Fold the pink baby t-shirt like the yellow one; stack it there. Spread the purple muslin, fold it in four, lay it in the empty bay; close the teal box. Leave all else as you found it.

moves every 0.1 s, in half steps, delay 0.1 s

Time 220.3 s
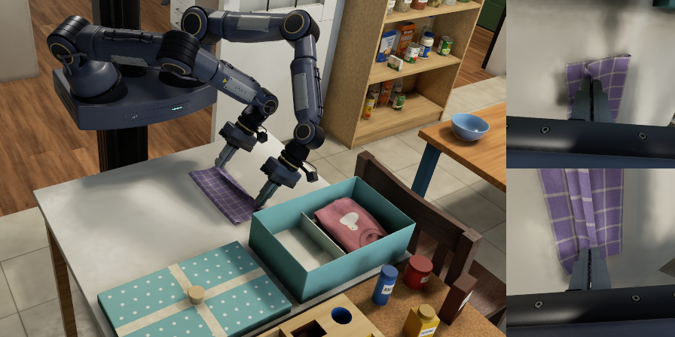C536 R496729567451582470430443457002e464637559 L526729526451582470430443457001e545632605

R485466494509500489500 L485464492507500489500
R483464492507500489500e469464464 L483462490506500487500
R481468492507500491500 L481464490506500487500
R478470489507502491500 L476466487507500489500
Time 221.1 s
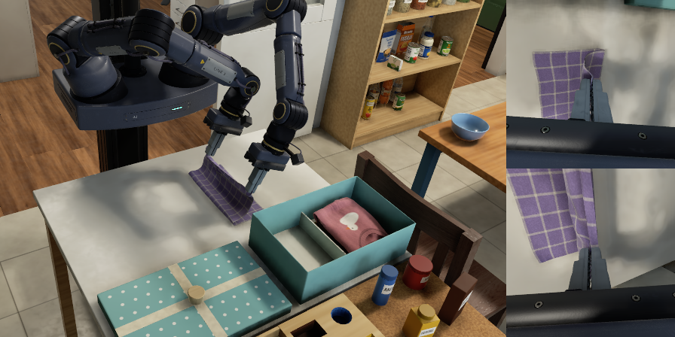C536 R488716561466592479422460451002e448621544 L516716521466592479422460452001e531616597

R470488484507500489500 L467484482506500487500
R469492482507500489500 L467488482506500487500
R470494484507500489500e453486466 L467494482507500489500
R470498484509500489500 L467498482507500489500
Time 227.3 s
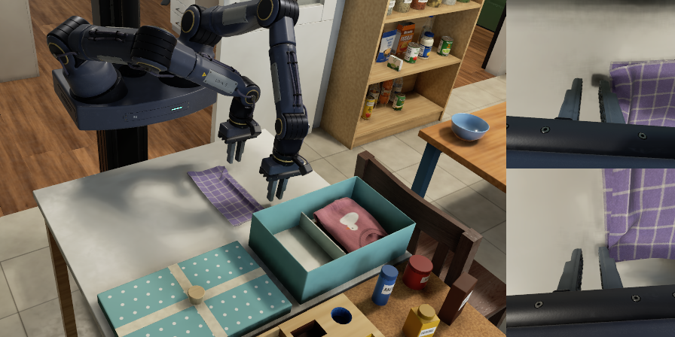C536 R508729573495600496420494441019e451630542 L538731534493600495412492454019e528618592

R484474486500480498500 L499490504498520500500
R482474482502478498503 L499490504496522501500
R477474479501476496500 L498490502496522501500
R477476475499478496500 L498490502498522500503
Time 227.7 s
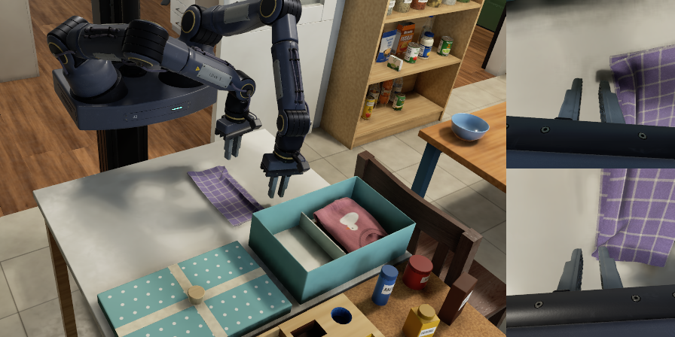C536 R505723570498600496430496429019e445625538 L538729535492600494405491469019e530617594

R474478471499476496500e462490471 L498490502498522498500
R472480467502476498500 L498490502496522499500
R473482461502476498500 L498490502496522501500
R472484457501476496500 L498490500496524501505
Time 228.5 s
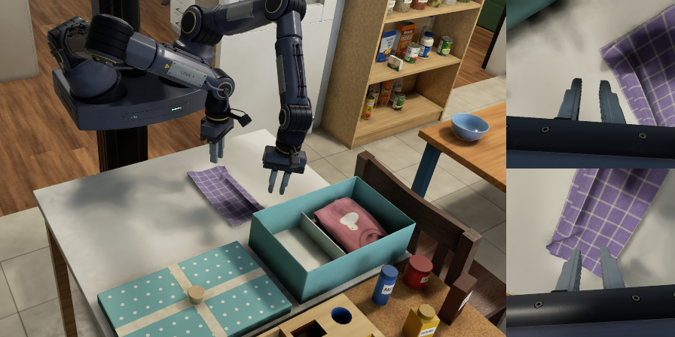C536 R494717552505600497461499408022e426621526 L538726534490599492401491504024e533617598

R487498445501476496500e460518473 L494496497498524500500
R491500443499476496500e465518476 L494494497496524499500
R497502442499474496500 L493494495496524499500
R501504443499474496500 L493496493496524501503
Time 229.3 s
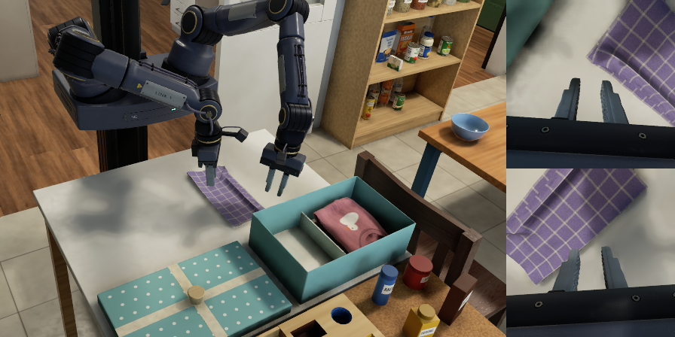C536 R494718528511599502499502400026e416630518 L535725531487599491409492540028e535620599

R521510457499476496500 L493500491496522499500
R523512461499476496500e509542493 L491500489496524501500
R528512466499476496500 L493502491496524501500
R528512470501476496500 L491502491496522501500
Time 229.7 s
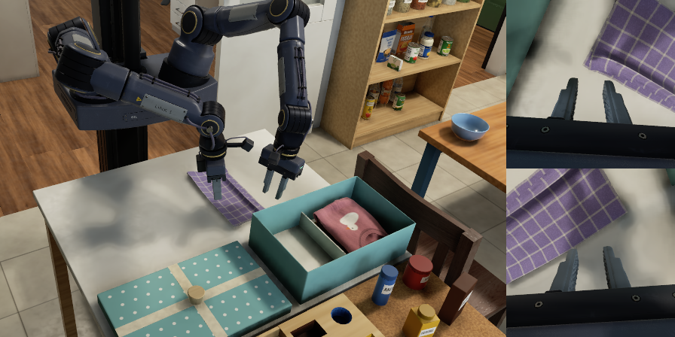C536 R499721518513599505517503402030e418638517 L534725529486599491417493556030e536622598

R529510476501476496500 L493502491496522499500
R528512480499478496503 L493502491498522498503
R526512485499478496500 L493502491498520500500
R525512489499478496500 L493504491496520501500
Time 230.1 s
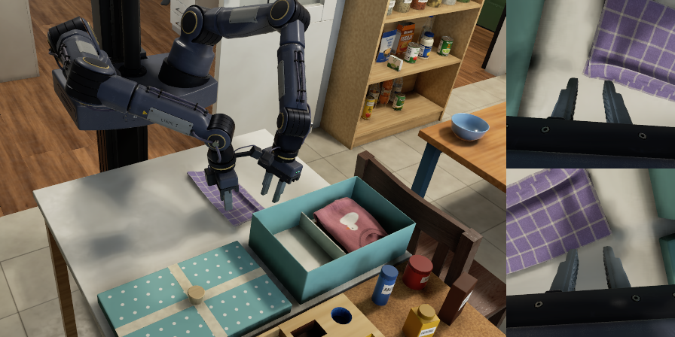C536 R505724513515599508535503406030e423645518 L533726527484598491428495569030e536625597

R523510493499478496500 L493504493496520501500
R520508497499480496504 L493502493496520499500
R516508500500480498500 L495502493498518498500
R513508504500482498500 L495504493498516500500
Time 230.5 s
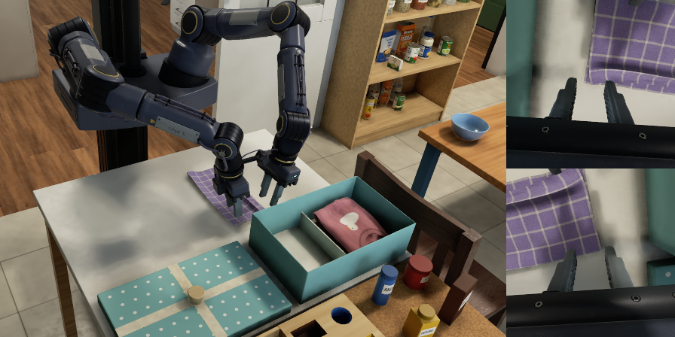C536 R510726511516598511549502413034e427649519 L532727525483598491439497580033e536627596

R506504503500488498500 L496502497498510500500
hold
hold
L498498502500500500500
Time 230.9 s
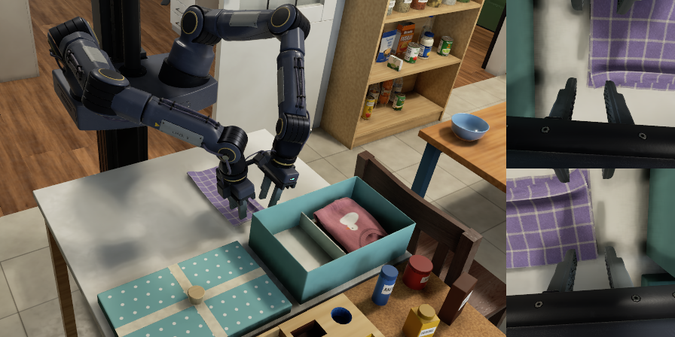C536 R512727512515598512556502417034e428650520 L531728524483598491444497583033e537628596

R498500500
R498504500 L498502502
R498508500 L496508502
R498510500 L496510502
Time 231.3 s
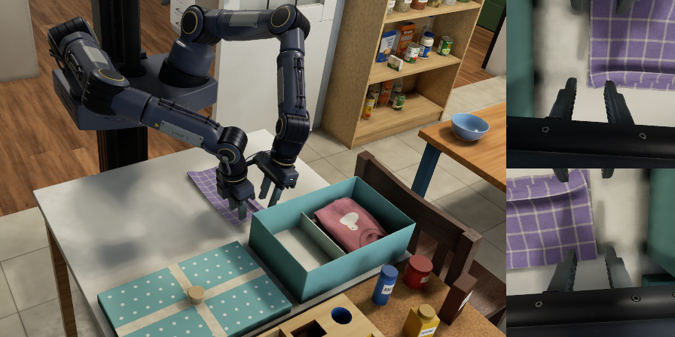C536 R512729511515598512556501417034e428651520 L531728524483598491444497583033e537629595

R498508500 L496510502
R498508500 L496510502
R498510500 L496510502
R498510500 L496508502
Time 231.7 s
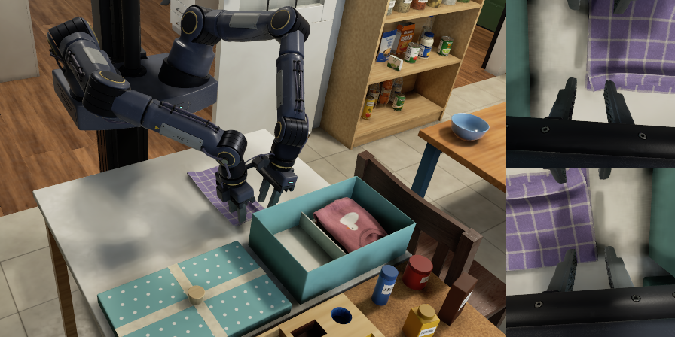C536 R512731511515598512556501417034e429652520 L530731524483598492444497583033e537630595

R498510500 L496510502500500502500
R500510500500502498500 L496510502
R500510500 L498510500
R498510500 L498508500
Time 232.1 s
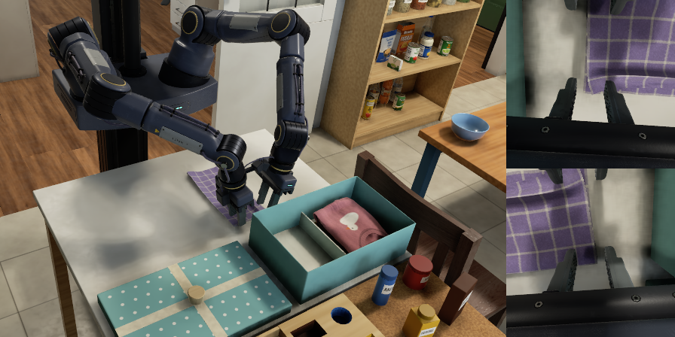C536 R512734511516598512555501416034e429653520 L530734524482598492444497583033e537632594

R498508500 L498508502e504516498
R498508502 L498510502
R498506502
hold
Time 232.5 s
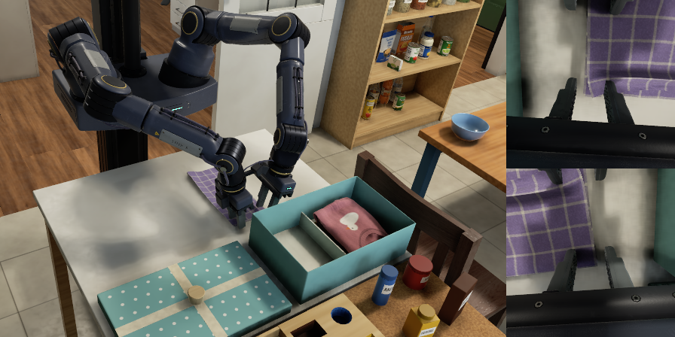C536 R512736511516598512555501416034e429655520 L530736524482598492444497583033e538634594

hold
hold
R498500502 L498502500
R498502502 L496504501
R500504502 L496504501
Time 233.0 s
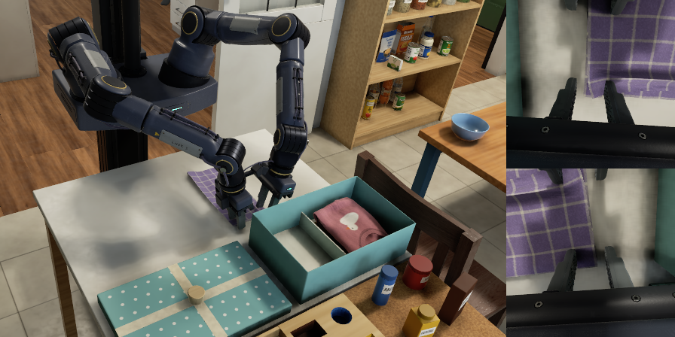C536 R512736511516598512555501416034e429655520 L530736524482598492444497583033e537634594

R500504502 L496504502
R498504502 L498506500
R498504502 L496506501
R498506502
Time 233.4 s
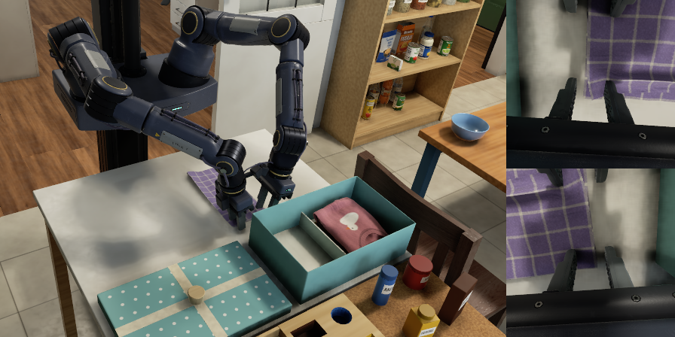C536 R512737511516598512555501416034e430655520 L530737524482598492444497583033e537635594

R498506502500500500493 L496506501500500500494
L496506502
R499504504500500500487 L497506504500500500487
R497504504 L495506505
R495504507500500500480 L495504507500500500484
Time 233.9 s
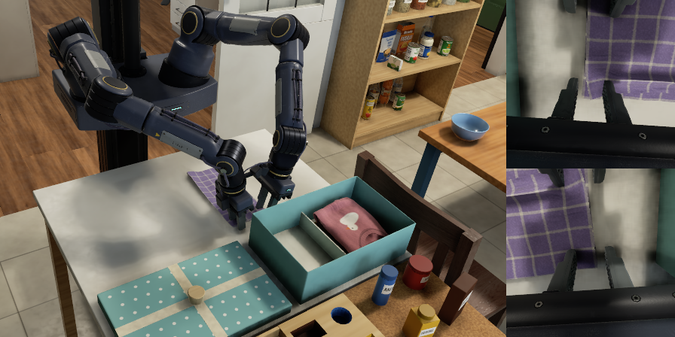C536 R512737511516598512555501416033e430655520 L529737525482598492444496583020e537634594

R495504507 L495504507
R495504507500500500475 L495504507500500500495
R493504507 L495504509
R495504505500500500490 L497506506500500500495
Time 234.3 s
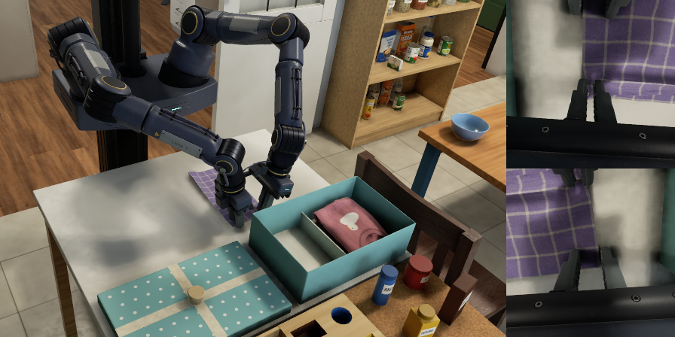C536 R511737512516598512555501416010e429655520 L529737525482598492444496583007e537634594

R495504505500500500495 L495506509
R495504507 L495506509
R493504507 L495504509
R495504507500500500493 L495504509
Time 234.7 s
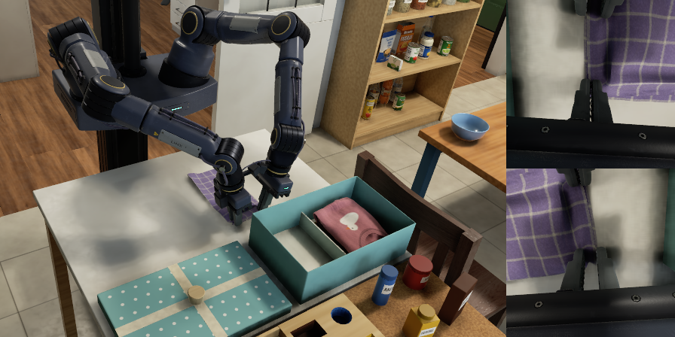C536 R511737513516598512555501416014e428654520 L528737526482598492444497583001e538633595

R497504504500500500493 L497506506
R496504501500500500495
hold
hold
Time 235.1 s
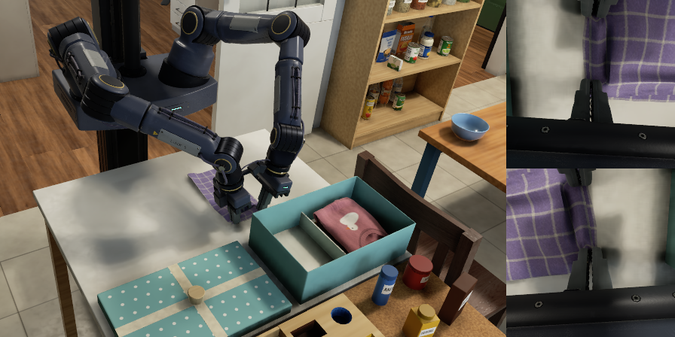C536 R511737514516598512555501416000e428654519 L528737526482598492444497583001e538633595

hold
hold
R498500500498498502500 L499502504499500504500
R498492500499498504515 L499500504495500509500
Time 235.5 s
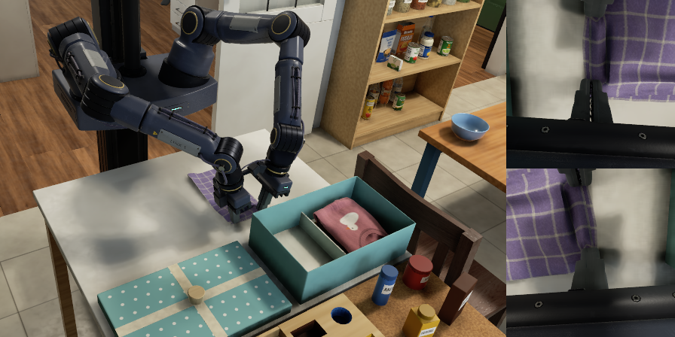C536 R511737514516598512555501417000e428654520 L528737527481598491444496583001e538633595

R500484500497500504500 L499496504495500509500
R500476500495500507530 L499494504495500509500
R502478498495500509500 L498494502493500509500
R506484497493500511540 L498492500493500509500
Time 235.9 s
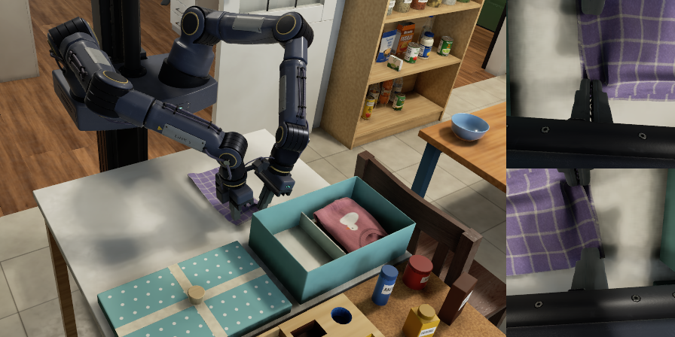C536 R511733513511599509555502417012e431651521 L528736527474596487445496583001e541634599

R506490499491500511500 L498492500495500509500
R506492497491500511500 L498492500495500509500
R504496498494500513500 L498492502495500509500
R504498499493500511500 L498492502495500509500
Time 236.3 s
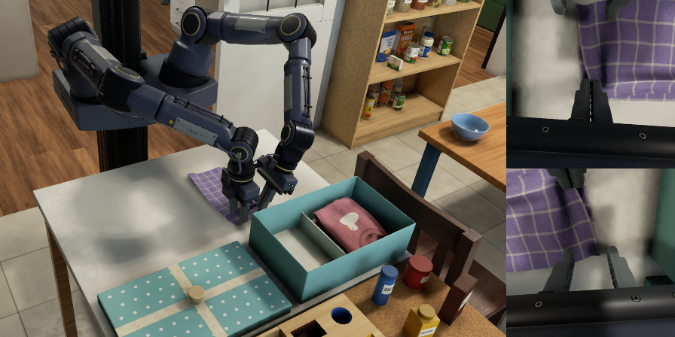C536 R513732512501600504555502417040e438650526 L528734527468593484445495583001e544636602

hold
R498498500498500502500 L498498500498500502500
hold
hold
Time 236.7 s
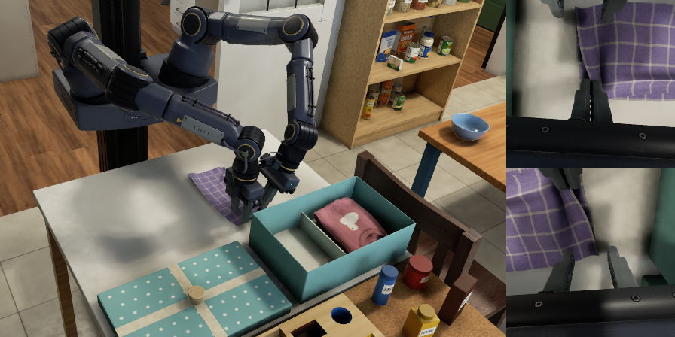C536 R513731512498600502555502417040e440650527 L528734527465592482445495583001e545637603

hold
R498504502
R501508504
R501510504
R500508502502500500500
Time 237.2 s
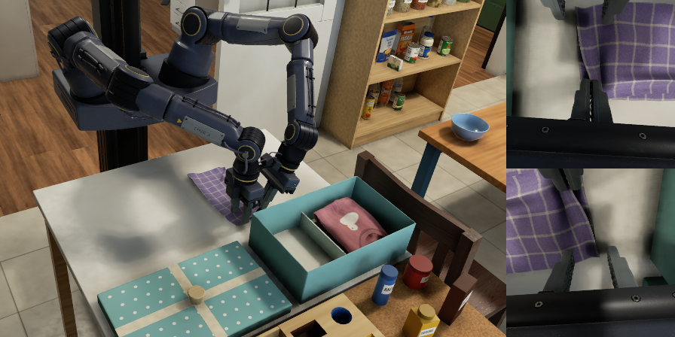C536 R514733513498600502555502417040e441651528 L528734527465592482445495583001e545637603

R500508500
R500510502
R500510502
R498508502
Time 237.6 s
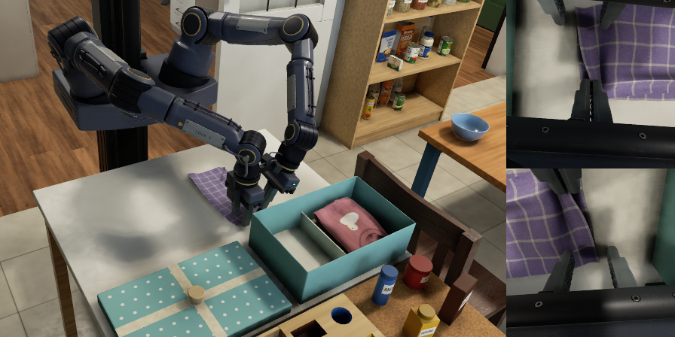C536 R514735513498600503555503417040e442653529 L528734527465592482445495583001e545637603

hold
hold
hold
hold
R498502500
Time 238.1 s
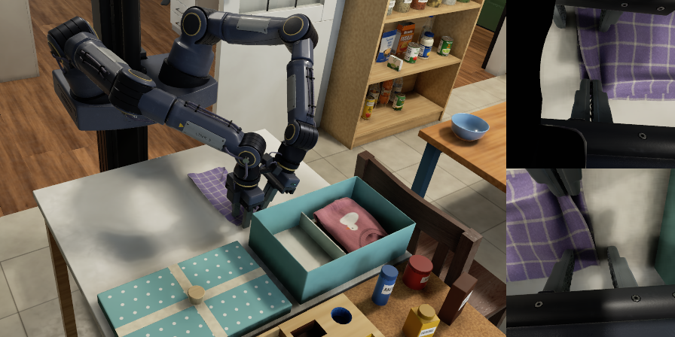C536 R514736513498600503555503417040e442653529 L528734527465592482445495583001e545637603

R498504500
R498506502
R496506502
R496506502
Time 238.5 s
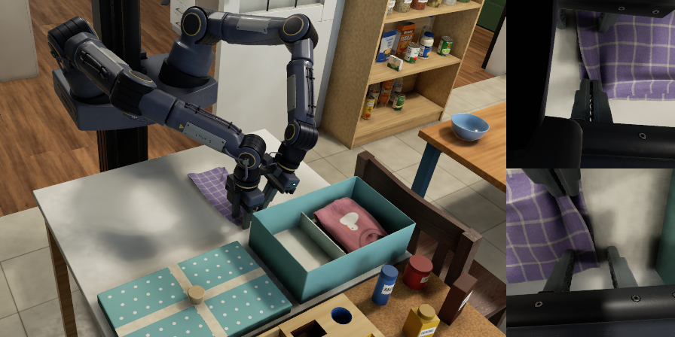C536 R514737513498600503555503417040e442654529 L528734527465592482445495583001e545637603

R496506501
R498508500
R496506502500498500493
hold
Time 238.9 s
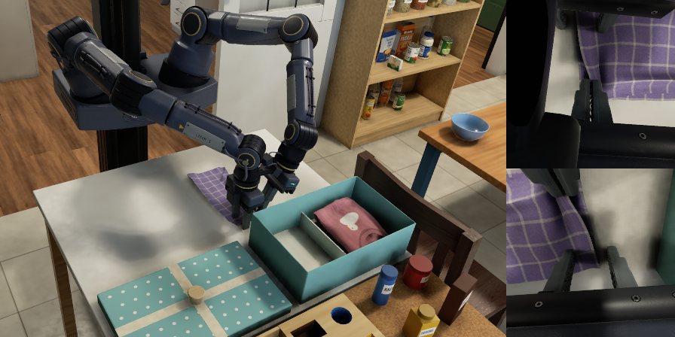C536 R514737513499600503556503417040e442654529 L528734527465592482445495583001e545637603

R495506505500500500487
R495506507
R493506507500500500480
R495504505
